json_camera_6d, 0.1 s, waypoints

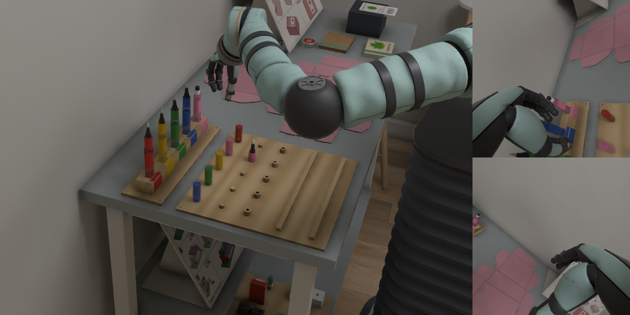R 285 -488 1365, -5 83 56, -87 -31 39, 81, tips 13 -10 103, 18 89 104, 3 90 105. L -29 -139 1301, -6 83 56, 51 50 -70, 34, tips 13 -16 104, 20 -63 105, 6 -63 105. Base. Camera 765, 5 -83 -56
{"right": {"position": [0.285, -0.488, 1.365], "rotation": [-0.496, 0.463, -0.735, -0.867, -0.311, 0.389], "gripper": 0.081, "thumb": [0.013, -0.010, 0.103], "index": [0.018, 0.089, 0.104], "middle": [0.003, 0.090, 0.105]}, "left": {"position": [-0.029, -0.139, 1.301], "rotation": [0.857, -0.245, 0.453, 0.512, 0.502, -0.697], "gripper": 0.034, "thumb": [0.013, -0.016, 0.104], "index": [0.020, -0.063, 0.105], "middle": [0.006, -0.063, 0.105]}, "base": [0.000, 0.000, 0.000]}

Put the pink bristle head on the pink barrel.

{"right": {"position": [0.285, -0.488, 1.365], "rotation": [-0.497, 0.463, -0.734, -0.866, -0.311, 0.390], "gripper": 0.081, "thumb": [0.013, -0.010, 0.103], "index": [0.018, 0.089, 0.104], "middle": [0.003, 0.090, 0.105]}, "left": {"position": [0.028, -0.080, 1.314], "rotation": [0.878, -0.230, 0.421, 0.477, 0.506, -0.718], "gripper": 0.035, "thumb": [0.013, -0.016, 0.104], "index": [0.020, -0.062, 0.105], "middle": [0.006, -0.063, 0.105]}, "base": [0.000, 0.000, 0.000]}
